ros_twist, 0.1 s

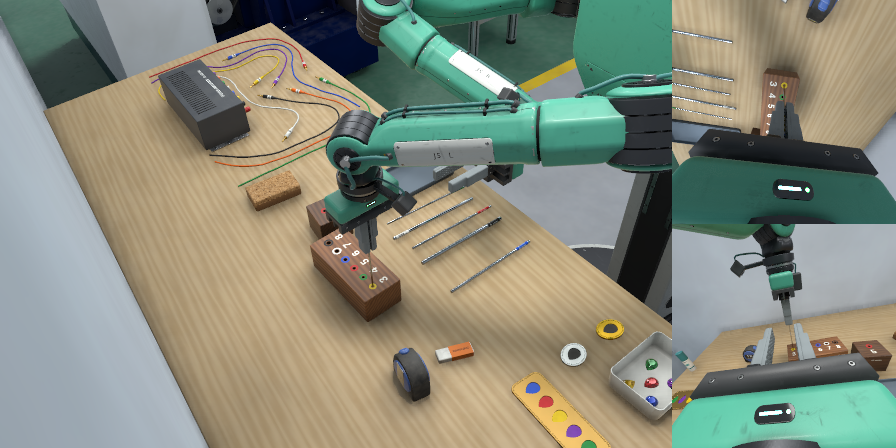R 559 -5 221, 100 7 -1, 7 -100 0, 30. L 724 3 170, 0 1 -100, 100 8 0, 2. Camera 1028 632 907, -27 -66 -70, -87 47 -11

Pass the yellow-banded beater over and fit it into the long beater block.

right_twist: {linear: {x: 0.000, y: 0.000, z: 0.000}, angular: {x: 0.00, y: 0.00, z: 0.00}}
right_gripper: {position: 0.030}
left_twist: {linear: {x: -0.003, y: 0.008, z: -0.028}, angular: {x: 0.00, y: 0.00, z: 0.00}}
left_gripper: {position: 0.000}
